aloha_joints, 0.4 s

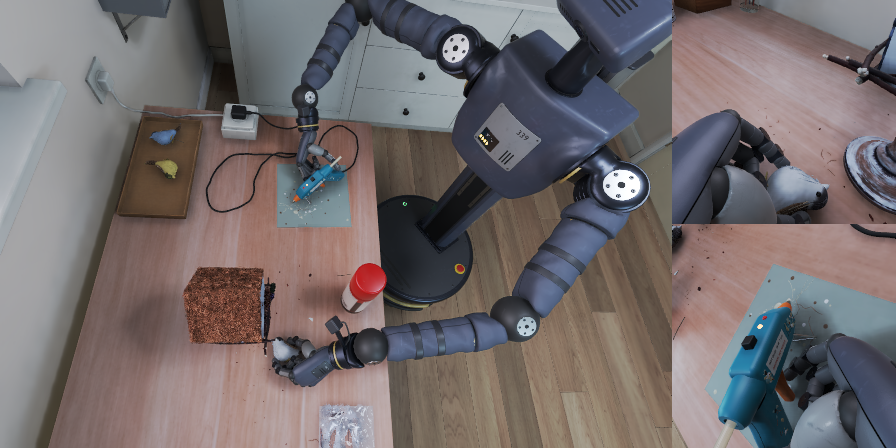R joints 34 80 -62 107 127 -38 29, 419 -254 41, -28 87 -40, 84 1 -55, 47, tips 15 5 125, 15 89 126, 6 44 75, -10 40 66, -22 39 59. L joints 60 19 -67 52 50 -27 72, 775 82 22, 24 -67 -71, -94 -34 0, 26, tips 14 -17 124, 15 -71 126, 6 -44 66, -10 -42 59, -22 -41 54. Torso joints 644. Camera 814 146 908, -34 -27 -90, -80 58 13
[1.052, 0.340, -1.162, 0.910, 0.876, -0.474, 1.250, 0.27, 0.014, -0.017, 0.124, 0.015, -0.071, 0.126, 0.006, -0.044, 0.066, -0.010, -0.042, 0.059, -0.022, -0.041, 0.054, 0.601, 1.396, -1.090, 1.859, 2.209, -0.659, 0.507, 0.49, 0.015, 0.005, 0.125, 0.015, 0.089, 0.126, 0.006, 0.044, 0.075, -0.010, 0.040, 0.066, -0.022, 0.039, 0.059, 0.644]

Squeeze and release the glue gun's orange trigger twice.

[1.052, 0.340, -1.162, 0.909, 0.877, -0.474, 1.249, 0.12, 0.015, -0.024, 0.123, 0.016, -0.065, 0.124, 0.006, -0.044, 0.066, -0.010, -0.042, 0.059, -0.021, -0.041, 0.054, 0.602, 1.396, -1.090, 1.859, 2.209, -0.659, 0.508, 0.49, 0.015, 0.004, 0.124, 0.015, 0.089, 0.126, 0.006, 0.044, 0.074, -0.010, 0.041, 0.066, -0.021, 0.039, 0.059, 0.644]
